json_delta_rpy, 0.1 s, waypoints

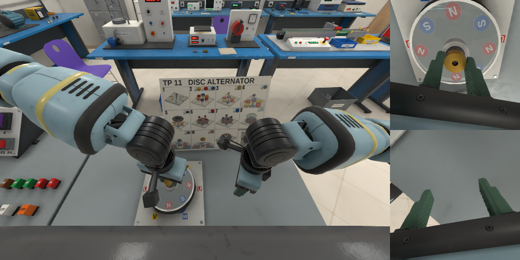R 334 -142 97, 0 0 -100, 92 -38 0, 70. L 334 80 103, 0 0 -100, 28 96 0, 31. Base. Head 0 50. Camera 187 0 516, 64 0 -77, 0 -100 0

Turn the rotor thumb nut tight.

{"right": {"position": {"x": -0.3, "y": 1.0, "z": -0.6}, "rotation": {"roll": 0.6, "pitch": -0.4, "yaw": 0.0}}, "left": {"position": {"x": 0.0, "y": 0.1, "z": 0.0}, "rotation": {"roll": 0.0, "pitch": 0.0, "yaw": 1.0}, "grip": 0.37}, "base": {"forward": 0.5, "left": -0.3, "turn_left": 0.0}, "head": {"pan": -0.6, "tilt": -0.6}}
